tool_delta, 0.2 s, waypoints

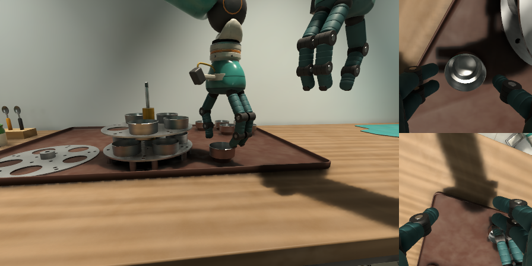R 200 -18 281, -1 100 0, -88 -1 -48, 65, tips 0 -42 145, 12 41 146, -12 40 146. L 49 90 373, 0 100 -1, -62 1 78, 65, tips 0 42 145, 12 -40 147, -12 -41 147. Base. Head 27 13. Camera 150, 0 22 97, 100 0 0

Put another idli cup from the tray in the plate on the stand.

R500500500500500500501t500500500i500500500m500500500 L501501515500500500479t500488500i500512500m500512500 B500500500 E500500
